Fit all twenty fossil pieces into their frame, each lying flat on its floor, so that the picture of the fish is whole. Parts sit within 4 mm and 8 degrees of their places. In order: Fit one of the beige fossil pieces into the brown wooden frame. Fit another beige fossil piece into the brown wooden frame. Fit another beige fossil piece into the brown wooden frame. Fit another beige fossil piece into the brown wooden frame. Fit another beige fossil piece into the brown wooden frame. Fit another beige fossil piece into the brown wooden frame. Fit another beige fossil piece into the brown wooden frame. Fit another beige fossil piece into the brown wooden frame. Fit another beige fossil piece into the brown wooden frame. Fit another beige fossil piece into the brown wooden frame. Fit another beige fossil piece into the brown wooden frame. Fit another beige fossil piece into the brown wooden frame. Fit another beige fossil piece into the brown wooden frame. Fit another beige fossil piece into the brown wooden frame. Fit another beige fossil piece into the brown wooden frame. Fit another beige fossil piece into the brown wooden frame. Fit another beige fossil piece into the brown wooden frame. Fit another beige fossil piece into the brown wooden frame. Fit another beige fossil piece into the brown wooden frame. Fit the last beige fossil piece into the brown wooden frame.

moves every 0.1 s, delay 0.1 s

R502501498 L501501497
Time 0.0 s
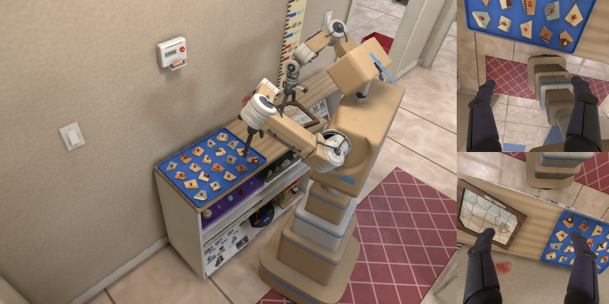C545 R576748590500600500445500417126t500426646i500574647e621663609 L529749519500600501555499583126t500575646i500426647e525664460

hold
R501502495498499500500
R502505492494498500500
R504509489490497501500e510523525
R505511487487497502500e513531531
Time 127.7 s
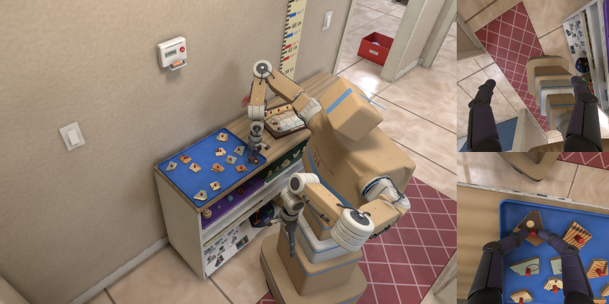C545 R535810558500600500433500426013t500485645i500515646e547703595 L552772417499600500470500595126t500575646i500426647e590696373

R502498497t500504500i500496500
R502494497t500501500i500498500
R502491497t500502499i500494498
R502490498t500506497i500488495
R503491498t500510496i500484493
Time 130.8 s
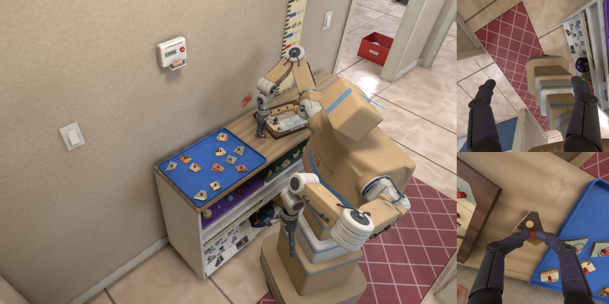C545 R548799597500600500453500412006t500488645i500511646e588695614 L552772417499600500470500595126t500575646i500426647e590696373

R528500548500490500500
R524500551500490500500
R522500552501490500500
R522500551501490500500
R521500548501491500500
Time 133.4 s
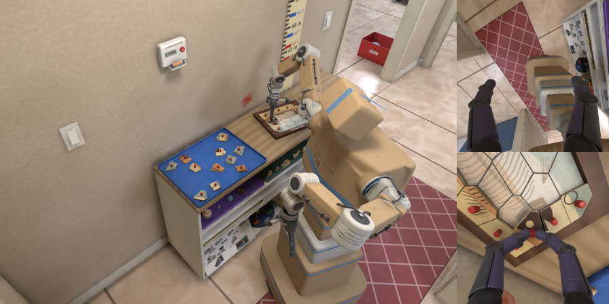C545 R566806640500600500480500402006t500488645i500511646e601692614 L552772417499600500470500595126t500575646i500426647e590696373

R500504499
R499502498
R499502498
R500502499
R501502500
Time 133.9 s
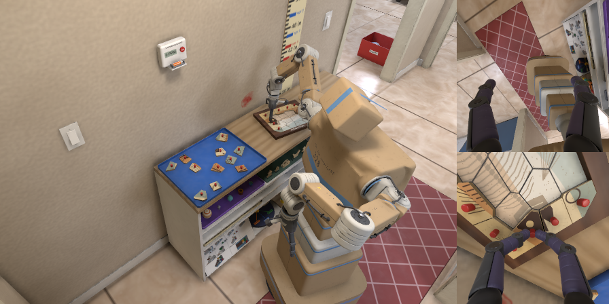C545 R565808640500600500480500402006t500488645i500511646e600693614 L552772417499600500470500595126t500575646i500426647e590696373

R501502500
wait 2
Rt500508497i500489496
Rt500503499i500496499
R501499499t500499500i500501500
R501497499t500497500i500503500
R501492499t500495500i500505500
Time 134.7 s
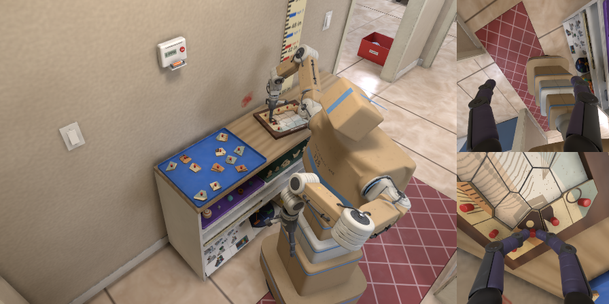C545 R565808640500600500480500402008t500487646i500512647e600693614 L552772417499600500470500595126t500575646i500426647e590696373

R501487497500501500500t500489500i500512500
R497485491t500492500i500510500
R491488482500501500500
R481494471500501500500i500502500
R474498461500502500500
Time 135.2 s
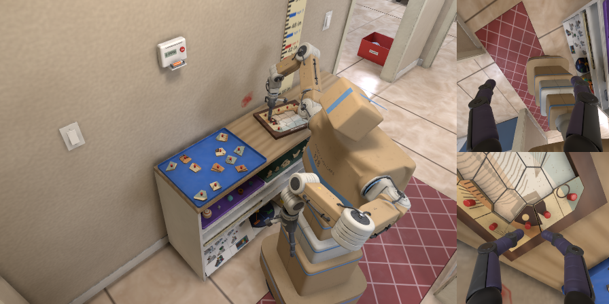C545 R563803636500600500479500402030t500476646i500523646e601690613 L552772417499600500470500595126t500575646i500426647e590696373

R469500455500503500500
R469500454500503500500
R469500454500503500500
R468500453500503500500
R468500453499503501500
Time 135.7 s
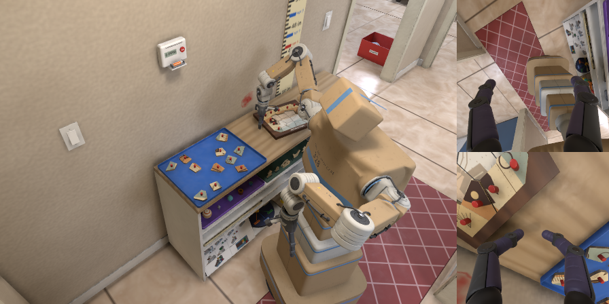C545 R547802615500600501474501403030t500476646i500523646e592693614 L552772417499600500470500595126t500575646i500426647e590696373

R470500455499503501500
R476500463
R484500473500501500500
R488500478500501500500e475537501
R489500478e475539499
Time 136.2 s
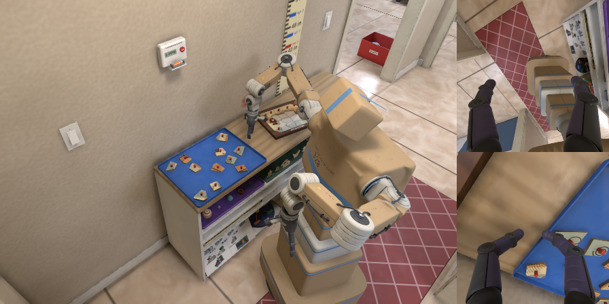C545 R532802596500600500470500405030t500476646i500523646e578707616 L552772417499600500470500595126t500575646i500426647e590696373

R491499482501502500500e476537497
R494499485e479522494
R494499485499502500500e481500491
R493499483e480477486
R492498482499500501500e478469482
